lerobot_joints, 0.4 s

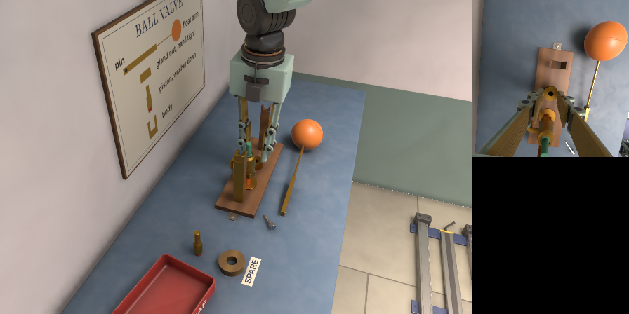R joints 36 56 79 0 45 54, 782 -554 66, 1 -1 -100, -100 0 -1, 34. Torso joints 163. Camera 596 175 645, 24 -74 -63, -95 -32 2
{"j1.pos": 36.3, "j2.pos": 55.7, "j3.pos": 78.6, "j4.pos": -0.2, "j5.pos": 45.1, "j6.pos": 53.6, "grip.pos": 19, "t1.pos": 163.4}

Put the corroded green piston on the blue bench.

{"j1.pos": 34.5, "j2.pos": 49.9, "j3.pos": 80.7, "j4.pos": -0.2, "j5.pos": 49.3, "j6.pos": 55.4, "grip.pos": 15, "t1.pos": 163.5}
